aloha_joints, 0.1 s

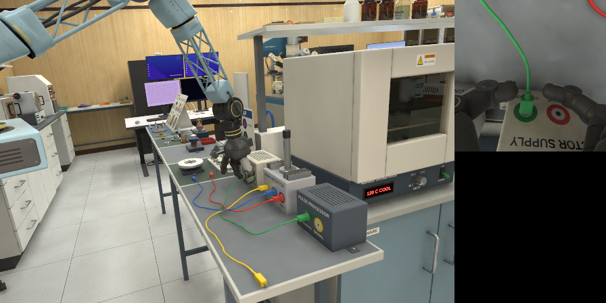R joints 1 57 1 96 -9 19 -67, 790 -13 892, 14 -4 -99, 27 96 0, 30, tips 0 -28 157, 30 124 157, 0 26 160, -30 125 157. Torso joints 680. Camera 99 -828 1308, 59 76 -27, 78 -62 -8
[0.011, 0.993, 0.012, 1.673, -0.149, 0.338, -1.170, 0.20, 0.000, -0.028, 0.157, 0.030, 0.124, 0.157, 0.000, 0.026, 0.160, -0.030, 0.125, 0.157, 0.680]

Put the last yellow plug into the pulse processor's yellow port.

[0.012, 0.985, 0.012, 1.678, -0.149, 0.340, -1.170, 0.20, 0.000, -0.028, 0.158, 0.030, 0.125, 0.156, 0.000, 0.026, 0.160, -0.030, 0.125, 0.157, 0.680]
